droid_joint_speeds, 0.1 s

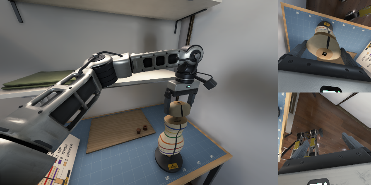R joints 150 85 -124 129 -70 107 -135, 287 -337 1061, 0 0 -100, 0 -100 0, 110. L joints 110 16 -93 73 -72 98 -75, 493 53 1085, 0 1 -100, -74 68 0, 106. Torso joints 397. Base. Head 28 24. Camera 121 43 1305, 81 43 -41, 47 -88 0

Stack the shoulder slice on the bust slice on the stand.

[0.00, 0.00, 0.00, 0.00, 0.00, 0.00, 0.00, 0.00, -0.16, 0.04, -0.07, 0.13, -0.12, -0.18, 0.05, 0.13, 0.000, 0.000, 0.000, 0.00, 0.00, 0.00]
